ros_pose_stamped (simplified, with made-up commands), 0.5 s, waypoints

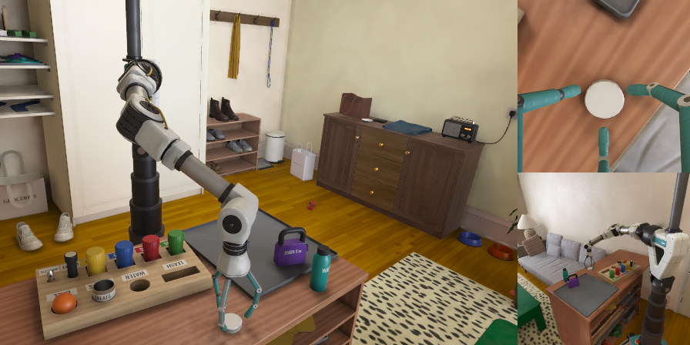R 348 -793 32, 0 0 -100, 59 -81 0, 74, tips 0 -44 199, 38 22 200, -37 21 199. Base. Camera 278 -1588 738, 13 93 -35, 99 -11 8
pose: {position: {x: 0.3477, y: -0.7927, z: 0.0319}, orientation: {x: 0.950, y: 0.311, z: 0.000, w: 0.001}}
gripper: {position: 0.0738}
thumb: {thumb_x: 0.0000, thumb_y: -0.0435, thumb_z: 0.1990}
index: {index_x: 0.0375, index_y: 0.0218, index_z: 0.1996}
middle: {middle_x: -0.0374, middle_y: 0.0213, middle_z: 0.1994}
base: {forward: 0.0000, left: 0.0000, turn_left: 0.000}

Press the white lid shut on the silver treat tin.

pose: {position: {x: 0.3478, y: -0.7915, z: 0.0130}, orientation: {x: 0.950, y: 0.311, z: -0.001, w: 0.000}}
gripper: {position: 0.0642}
thumb: {thumb_x: 0.0000, thumb_y: -0.0385, thumb_z: 0.1990}
index: {index_x: 0.0335, index_y: 0.0188, index_z: 0.1996}
middle: {middle_x: -0.0334, middle_y: 0.0193, middle_z: 0.1994}
base: {forward: -0.0001, left: -0.0001, turn_left: 0.000}
